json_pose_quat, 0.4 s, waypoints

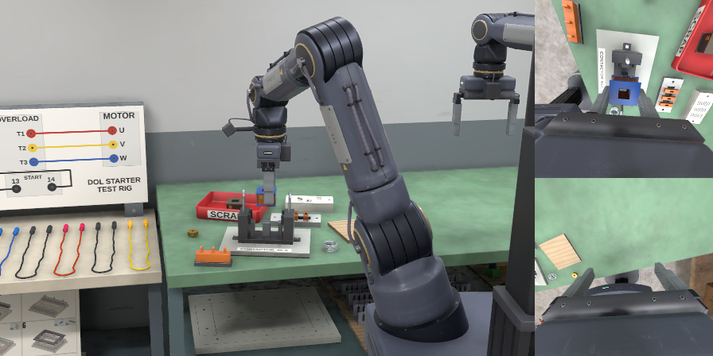R 450 -76 237, 0 0 -100, 0 -100 0, 110. L 363 407 117, 0 0 -100, 100 -9 0, 47. Base. Camera -1059 454 577, 96 -3 -29, -3 -100 0
{"right": {"position": [0.450, -0.076, 0.237], "rotation": [0.001, 1.000, 0.000, -0.001], "gripper": 0.110}, "left": {"position": [0.363, 0.407, 0.117], "rotation": [0.001, 0.739, 0.673, -0.002], "gripper": 0.047}, "base": [0.000, 0.000, 0.000]}

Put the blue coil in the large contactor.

{"right": {"position": [0.450, -0.076, 0.238], "rotation": [0.000, 1.000, 0.000, 0.000]}, "left": {"position": [0.362, 0.408, 0.094], "rotation": [0.002, 0.740, 0.672, -0.001], "gripper": 0.044}}
